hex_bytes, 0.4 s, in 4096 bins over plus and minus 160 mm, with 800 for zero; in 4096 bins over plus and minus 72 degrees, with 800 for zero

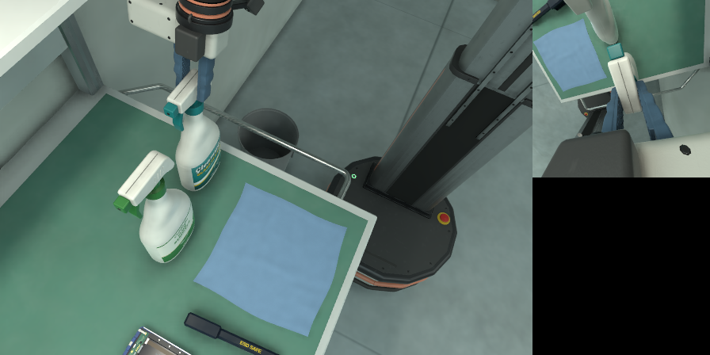R -57 453 374, -9 98 -18, -90 0 44, 24. Camera 1523, 8 89 46, 100 -9 0

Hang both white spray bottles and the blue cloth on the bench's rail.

7E7806753800800800FFF
